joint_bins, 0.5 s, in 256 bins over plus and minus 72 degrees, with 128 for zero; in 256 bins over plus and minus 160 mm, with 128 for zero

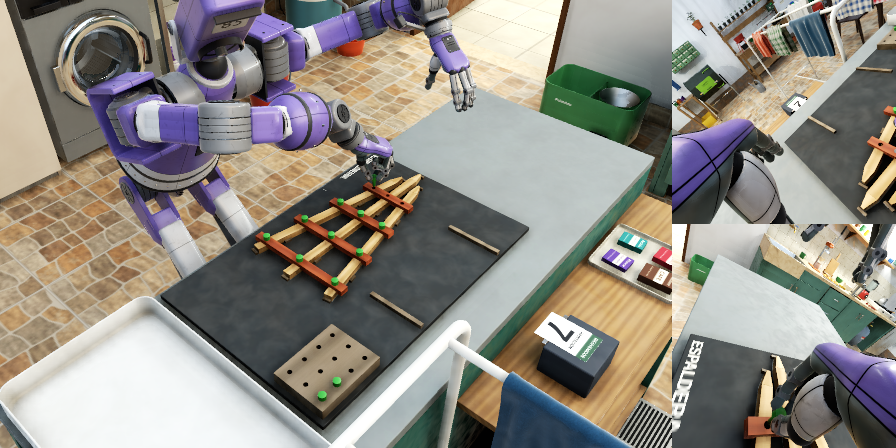R joints 143 2 -110 104 73 -38 56, 421 200 74, 1 5 -100, 48 87 4, 5, tips 14 36 124, 24 56 126, 5 56 125, -10 43 56. L joints 122 85 -59 106 94 -83 8, 472 387 229, 0 0 -100, -97 25 0, 96, tips 15 12 123, 21 -106 124, 4 -106 125, -13 -107 122. Torso joints 341. Base. Camera 1214 -783 1007, -52 55 -65, 73 68 0

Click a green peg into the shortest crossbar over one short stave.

124 128 127 128 121 129 132 0 128 128 128 128 128 128 128 128 128 128 128 128 128 128 128 128 128 128 128 255 128 128 128 128 128 128 128 128 128 128 128 128 128 128 128 128
